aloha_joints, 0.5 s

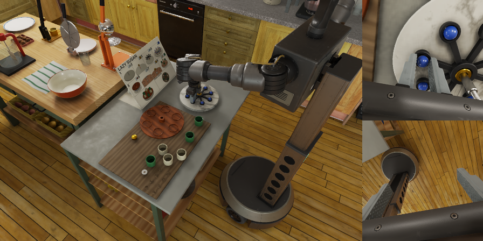R joints 3 136 19 129 -69 47 145, 323 -417 500, 0 0 -100, 0 -100 0, 110. L joints 78 19 -110 81 -65 -7 -12, 533 177 47, 0 0 -100, 27 -96 0, 21. Torso joints 871. Base. Camera -201 1068 1138, 46 -49 -75, -73 -68 0
[1.369, 0.340, -1.914, 1.418, -1.138, -0.128, -0.210, 0.19, 0.047, 2.373, 0.326, 2.254, -1.205, 0.813, 2.533, 1.00, 0.871, 0.000, 0.000, 0.000]

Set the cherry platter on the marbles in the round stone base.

[1.386, 0.352, -1.905, 1.446, -1.156, -0.125, -0.196, 0.28, 0.048, 2.372, 0.326, 2.255, -1.205, 0.813, 2.533, 1.00, 0.871, 0.000, 0.000, 0.000]
